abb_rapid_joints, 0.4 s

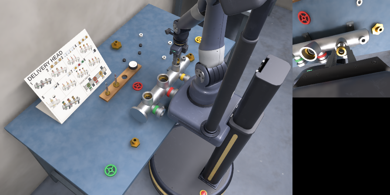R joints 26 17 127 1 35 -31, 285 -106 975, 0 1 -100, 9 -100 -1, 31. Torso joints 578. Base. Camera -166 812 2026, 33 -48 -81, -81 -59 2
MoveAbsJ [25.6,17.3,127.4,0.5,35.5,-31.4], vmax, fine, tool0;
g_MoveTo 31.3;
Set_torso [578.4];
Set_base [0.0,0.0,0.0];

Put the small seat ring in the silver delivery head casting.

MoveAbsJ [25.3,17.6,127.4,0.5,35.2,-31.1], vmax, fine, tool0;
g_MoveTo 0.0;
Set_base [0.1,-0.1,0.0];
